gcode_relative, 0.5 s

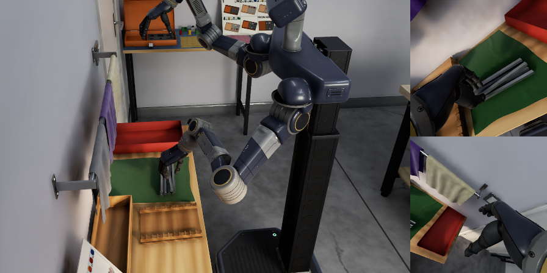R 485 -342 492, 0 0 -100, 100 0 0, 96, tips 15 -12 123, 21 106 124, 4 106 125, -13 107 122, -28 104 102. L 457 29 76, -4 -7 -100, -100 4 3, 17, tips 15 -31 124, 21 -64 126, 4 -63 125, -12 -63 122, -27 -66 109. Base. Camera 492 1304 1057, -11 -83 -54, -99 12 1

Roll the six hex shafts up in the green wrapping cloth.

T1 G91 G1 X-5.1 Y15.2 Z-26.9 A0.0 B0.0 C0.0 S66.8
T1 M100 (thumb) 0.2 19.4 1.3
T1 M100 (index) -0.1 -20.0 1.4
T1 M100 (middle) 0.1 -19.8 0.0
T1 M100 (ring) 0.1 -19.6 0.1
T1 M100 (little) 0.9 -15.1 6.6
T2 G91 G1 X-8.3 Y12.7 Z-0.1 A0.5 B-0.9 C0.4 S32.3
T2 M100 (thumb) 0.0 8.6 0.0
T2 M100 (index) 0.0 -6.9 0.0
T2 M100 (middle) 0.0 -8.2 0.0
T2 M100 (ring) 0.0 -6.9 0.0
T2 M100 (little) -0.1 -6.9 0.0
